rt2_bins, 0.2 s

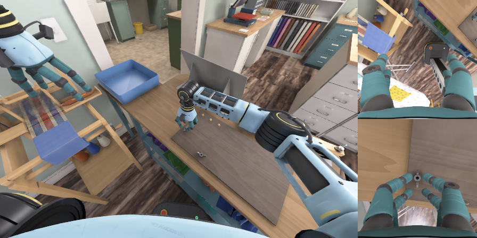R 504 11 55, 0 -1 -100, -44 -90 0, 18, tips 18 -17 131, 19 17 131, -19 17 131, -19 -17 131. L 363 361 363, 0 0 -100, 0 -100 0, 112, tips 19 66 131, 19 -66 131, -19 -66 131, -19 66 131. Base. Camera 129 10 578, 62 7 -78, 11 -99 0

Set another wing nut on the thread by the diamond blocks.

0 128 127 118 128 126 124 214 128 128 128 128 128 128 128 128 128 128 128 128 128 128 128 128 128 128 0 128 128 128 128 128 128 128 128 128 128 128 128 128 128 128
